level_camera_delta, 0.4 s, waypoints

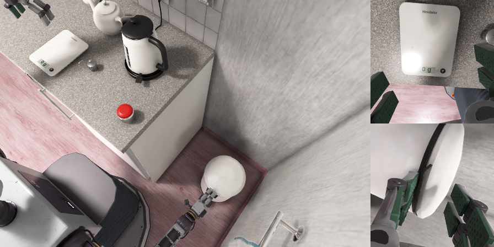R 151 1391 167, 66 29 69, 20 -96 21, 50. L -555 643 711, 0 100 0, 95 0 -30, 112. Camera 1765, 1 92 40, 100 -1 0

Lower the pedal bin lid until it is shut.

R498508496499500501500 L500500500
